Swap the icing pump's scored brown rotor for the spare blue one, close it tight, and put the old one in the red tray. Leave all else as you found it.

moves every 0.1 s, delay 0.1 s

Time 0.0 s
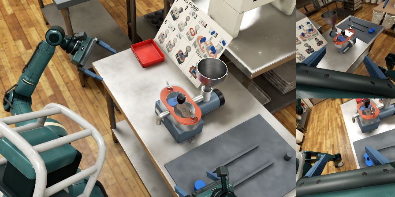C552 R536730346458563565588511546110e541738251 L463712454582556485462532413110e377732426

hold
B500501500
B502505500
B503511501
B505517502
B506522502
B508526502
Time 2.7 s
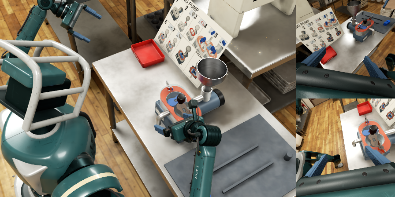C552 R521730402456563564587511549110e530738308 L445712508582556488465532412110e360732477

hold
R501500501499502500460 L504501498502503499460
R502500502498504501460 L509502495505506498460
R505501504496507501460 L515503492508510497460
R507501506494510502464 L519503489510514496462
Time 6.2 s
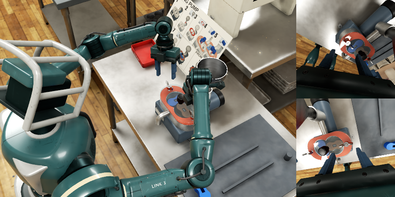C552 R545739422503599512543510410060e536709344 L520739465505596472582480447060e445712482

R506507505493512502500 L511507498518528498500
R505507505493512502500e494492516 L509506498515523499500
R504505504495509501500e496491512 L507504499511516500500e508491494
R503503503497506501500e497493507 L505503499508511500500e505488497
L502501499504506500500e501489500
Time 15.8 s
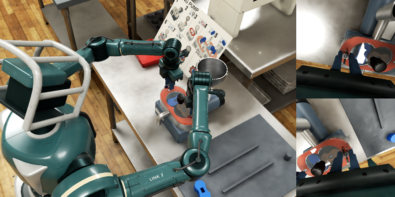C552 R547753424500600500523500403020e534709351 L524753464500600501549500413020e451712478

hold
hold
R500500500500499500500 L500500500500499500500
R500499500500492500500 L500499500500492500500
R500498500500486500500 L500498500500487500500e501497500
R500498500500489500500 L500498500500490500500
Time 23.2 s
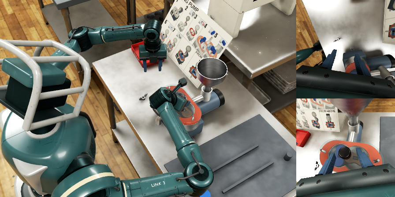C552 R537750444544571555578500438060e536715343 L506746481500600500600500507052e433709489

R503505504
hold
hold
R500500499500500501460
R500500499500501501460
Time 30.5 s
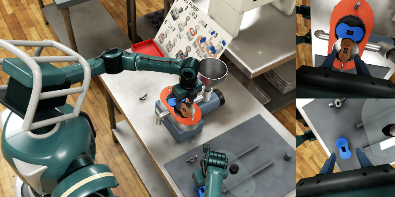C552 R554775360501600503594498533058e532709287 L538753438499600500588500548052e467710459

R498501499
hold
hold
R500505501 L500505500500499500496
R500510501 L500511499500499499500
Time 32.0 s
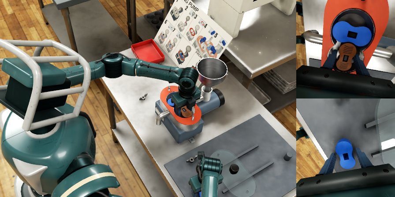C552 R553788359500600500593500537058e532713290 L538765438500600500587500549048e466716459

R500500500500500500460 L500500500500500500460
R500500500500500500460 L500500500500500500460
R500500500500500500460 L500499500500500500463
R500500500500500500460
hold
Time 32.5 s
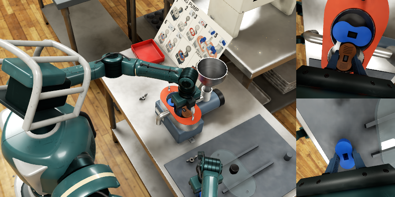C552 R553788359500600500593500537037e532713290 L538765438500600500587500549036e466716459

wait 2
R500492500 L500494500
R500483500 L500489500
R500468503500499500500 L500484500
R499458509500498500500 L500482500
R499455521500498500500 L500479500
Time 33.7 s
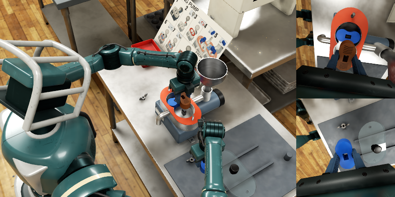C552 R551756381500600500591500542036e539703308 L533746445501600501592499540036e463707466

R495472548500497500500 L470500542500519501500
R493477550 L470501542500519501500
R490483551500498500500 L471500541500518500500e467499528
R488488552501498500500 L471501542500518500500
R486493553501498500500 L472503540500519500500
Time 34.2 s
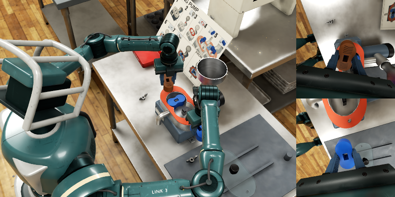C552 R548746405499600499589501545036e539698329 L520746465501600500599499510036e449709479

R485497553 L475507538500519500500
R485500552500498499500 L479511535501518500500
R486502549 L483515533501518500500
R489510539 L486519530501519500500
R493518526501499500500 L488523528500519500500
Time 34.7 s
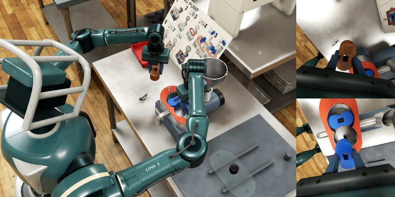C552 R541745432500600500588500548036e532697356 L508752484500600500597500476036e435710488

R498521511 L491525526500518500500
R500518503 L492526526501518500500
R500510500 L491526526501519500500
R500503500 L491527525501519500500
L492531522500518500500
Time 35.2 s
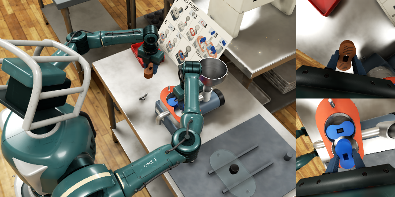C552 R540753437500600500588500548036e528701363 L503766498500600500583500445036e429715490

L494536518500518500500
L496539512501516500500e498511498
L499538505501513499500e501510498
L500529501500508499500e501510497
L500519500500504500500
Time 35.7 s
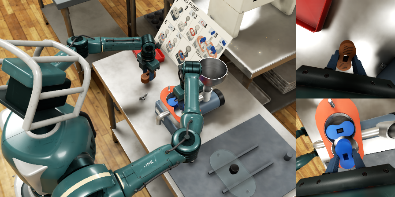C552 R540753437500600500588500548036e528701363 L501785505500600500564500424036e427721489

L500511500
L500508499
L500504500
L500501500
hold
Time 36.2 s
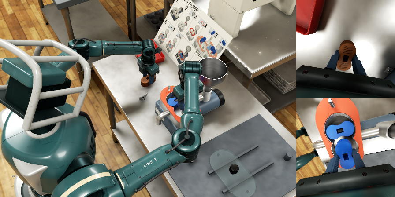C552 R540753437500600500588500548036e528701363 L501790505500600500563500422036e428723488

hold
R499501500
R499503500
R499505499
R499505499500501500500
R499505500
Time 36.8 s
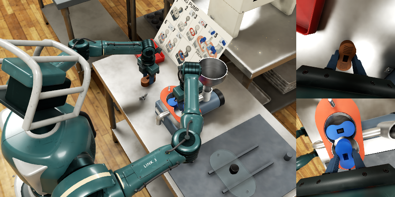C552 R539755437500600500588500548036e528701362 L501790505500600500563500422036e428724488

R499505500
R499505500
R500505500
R500505500
R500505500
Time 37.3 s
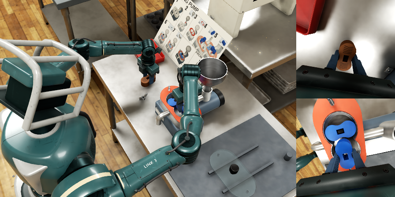C552 R539758437500600500588500548036e528703362 L501790505500600500563500422036e428723488

R500505500
R500506499
R500506500
R500505500
R500505500
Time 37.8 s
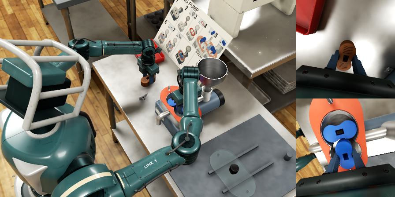C552 R539761437500600500588500548036e528704362 L501790505500600500563500422036e428723488

R500505500
R500505500
R500505500
R500505499
R500505499
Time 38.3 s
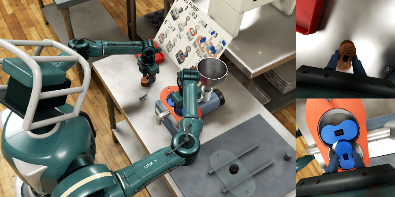C552 R539764437500600500588500548036e528706363 L501790505500600500563500422036e428723488

R500505500
R500505500
R500506500
hold
R500500500
hold
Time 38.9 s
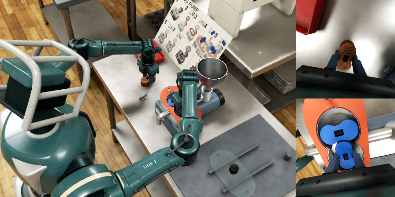C552 R539765437500600500588500548036e528707363 L501790505500600500563500422036e428723488

hold
hold
hold
hold
R500501500500500500511 L500500500500500500518
hold
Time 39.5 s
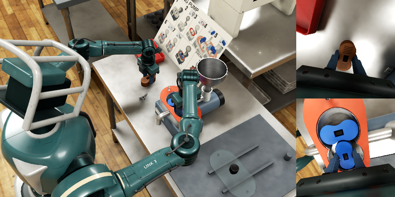C552 R539765437500600500588500548037e528706363 L501790505500600500563500422037e428723488

R500500499
hold
R500497500 L500498500
R500491500 L500492500
R500483500 L500482499
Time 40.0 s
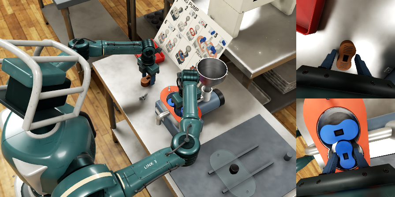C552 R539764437500600500588500548047e528706362 L501789505500600500563500422054e428723488

R500473499 L499469495
R501468497501501500500 L497465486500500500488
R504471490504505500500 L493480469500499500500
R508478482507509500513 L490497455
R510488475509512500500 L490507451499499501500
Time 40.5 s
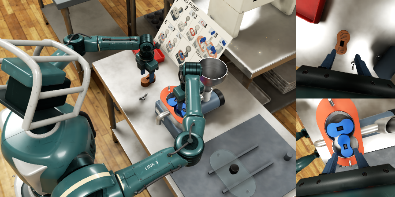C552 R540751434500600504590498543048e530700359 L499777496500600501564500423054e424719491

R512496471510514499500 L491509456499499501500
R513500469511515500500 L493508468
R513500470511515500500 L496505481499499500500
R513500470511515500500 L498503491
R513501470511515499500 L499501497
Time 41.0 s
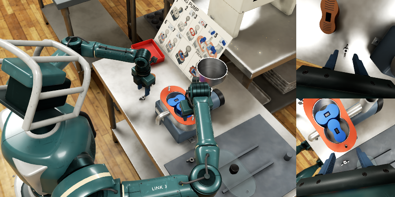C552 R546748419506597523598490517060e539701334 L495780479500600500565500424042e421723491

R515501469512515499500
R516503469511515500500
R518507469511515500500
R520511471511515500500
R523514471511515499500
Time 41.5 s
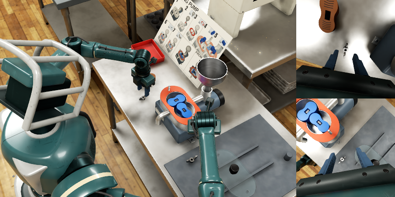C552 R555751402516590540598488487060e539706309 L495780478500600500565500424042e421723491

R524517471511515499500
R526522470512515499500
R528524470512515500500
R529525471511515500500
R529525472511515499500
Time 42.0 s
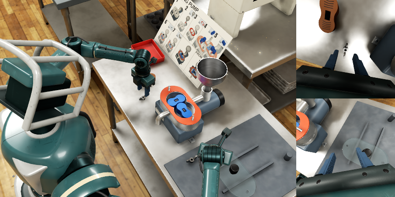C552 R568761386530581551591493458060e531712288 L495780478500600500565500424042e421723491

R527524472511515499500e487504479
R525521474510513499500
R518515482507509499500
R511510489504506500500
R505504495
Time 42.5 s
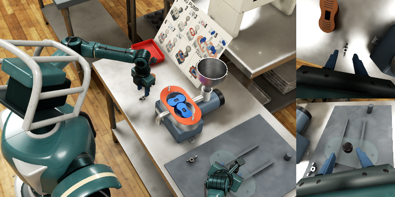C552 R580772374543571556579500439060e525715278 L495780478500600500565500424042e421723491

hold
hold
hold
R503505505
R507510510500501500500
R510515513
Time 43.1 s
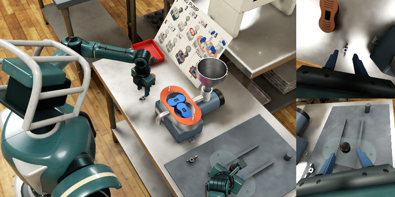C552 R581773374544571555578500438060e525716278 L495780478500600500565500424042e421723491

R512516513
R510515512
R508512510
R504507506
hold
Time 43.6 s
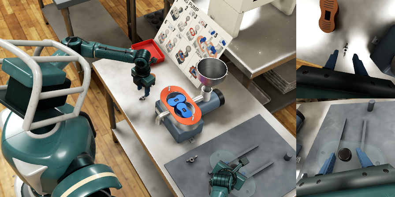C552 R587781380544571555578500437060e529721286 L495780478500600500565500424042e421723491

hold
R500500499500500499460
R500500499500500500460
R500500500500500500460
R501499500500500500460
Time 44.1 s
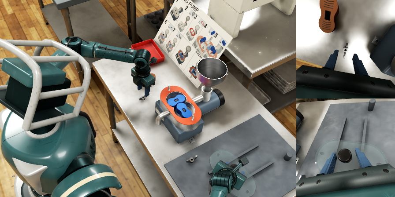C552 R587781380544571555578500437051e529721287 L495780478500600500565500424042e421723491

R500500500500500500460
hold
hold
hold
R500493500
R500484500
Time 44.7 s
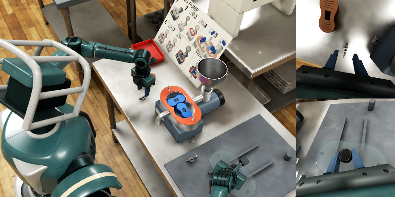C552 R587781380544571555578500437033e529721287 L495780478500600500565500424042e421723491

R499468503
R496456505e502483496
R493449509e503481498
R490449512
R487450516
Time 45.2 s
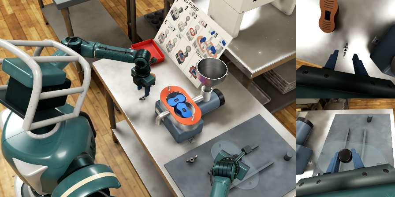C552 R585762383544571555578500437033e530715285 L495780478500600500565500424042e421723491

R485452519
R481457524
R477465530
R472476537
R470485540e512495533
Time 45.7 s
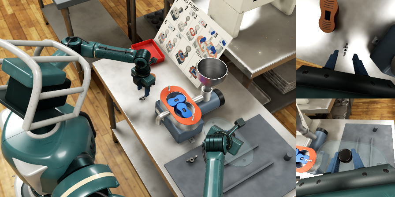C552 R575740396544571555578500437033e533710291 L495780478500600500565500424042e421723491

R468494541e511496538
R468498541
R466501542500499500500
R467501543
R467500542
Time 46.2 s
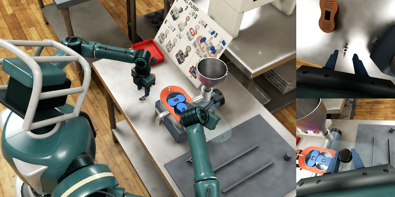C552 R559739418544571555578500437033e539709311 L495780478500600500565500424042e421723491

R467500542
R467500541e496497548
R468500541
R473502535
R478506527
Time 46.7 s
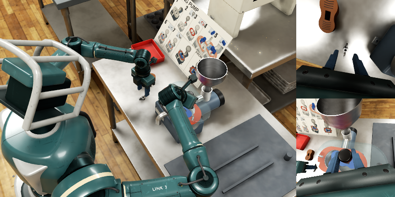C552 R542739440544571555578500437033e538709336 L495780478500600500565500424042e421723491

R487511515
R495512505
R500509500
R500502499
hold
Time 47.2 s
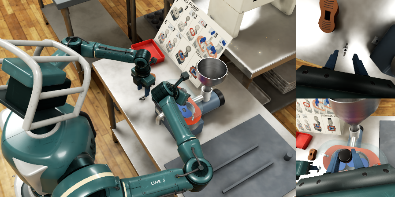C552 R538744446544571555578500437033e536712345 L495780478500600500565500424042e421723491

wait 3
R500500500
R499503499
R499505499500501500500
R499505500
R499505500
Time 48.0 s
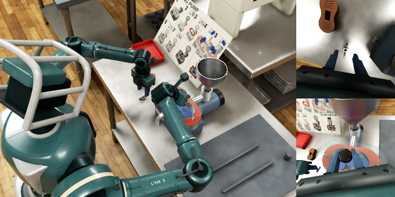C552 R538745446545571555578500437033e536713344 L495780478500600500565500424042e421723491

R500505500
R500505500
R500505500
R500505499
R500504500
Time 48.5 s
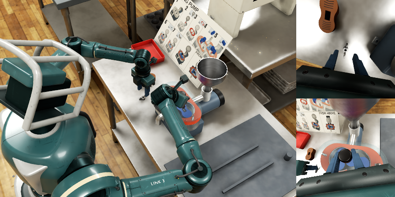C552 R538749446545571555578500437033e535714345 L495780478500600500565500424042e421723491

R500504500
R500505500
R500505499
R500505499
R500505500
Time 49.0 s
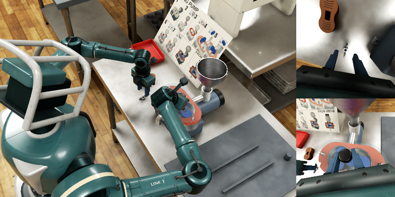C552 R538752446545571555578500437033e535716344 L495780478500600500565500424042e421723491

R500505500
R500505500
hold
R500500500
hold
